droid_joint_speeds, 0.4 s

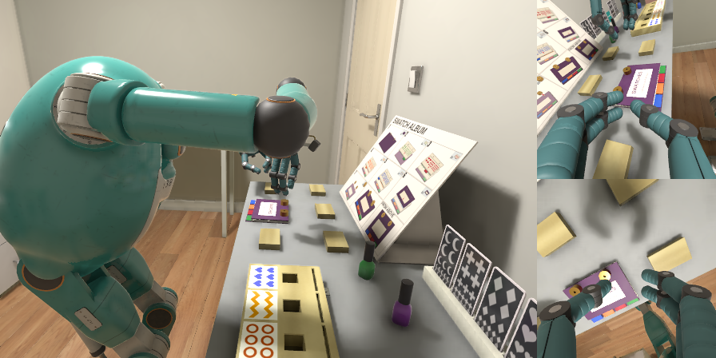R joints 100 47 -63 107 -90 98 28, 450 -65 117, 0 -2 -100, -60 -80 2, 36, tips 0 -27 145, 12 26 147, -12 26 146. L joints 20 75 -10 126 -65 40 -166, 410 164 98, 26 -86 -44, -93 -10 -36, 8, tips 0 13 145, 12 -12 146, -12 -12 147. Torso joints 420. Base. Camera 294 -836 388, 13 94 -31, 99 -13 3

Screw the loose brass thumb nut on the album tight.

done
